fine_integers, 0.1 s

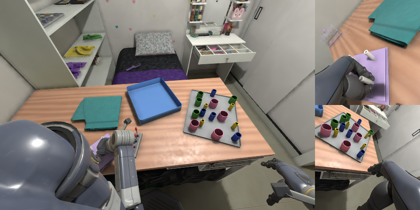R 329 -278 184, 0 0 -100, 100 0 0, 96, tips 15 -12 123, 21 106 124, 4 106 125, -13 107 122, -28 104 102. L 234 348 31, 0 1 -100, 19 -98 -1, 0, tips 14 -38 124, 25 -56 127, 6 -49 125, -10 -43 56, -22 -42 51. Base. Head 24 49. Camera 106 26 665, 60 27 -75, 41 -91 0
32946,-27783,18357,-22185,-22169,-8,9600,1495,-1204,12306,2111,10564,12424,395,10632,12533,-1255,10667,12163,-2815,10435,10223,23369,34805,3058,-31189,-2984,56,0,1432,-3815,12388,2516,-5575,12725,635,-4917,12452,-989,-4299,5592,-2197,-4203,5090,0,0,0,4217,8486

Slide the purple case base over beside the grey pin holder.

32823,-27627,18443,-22200,-22180,-5,9600,1492,-1201,12307,2112,10562,12425,393,10631,12533,-1256,10666,12164,-2816,10434,10224,23399,34858,2952,-31246,-2917,17,0,1499,-4839,12062,2163,-4389,12337,619,-4610,12289,-1012,-4242,5574,-2161,-4204,5080,470,-888,-6,4216,8487
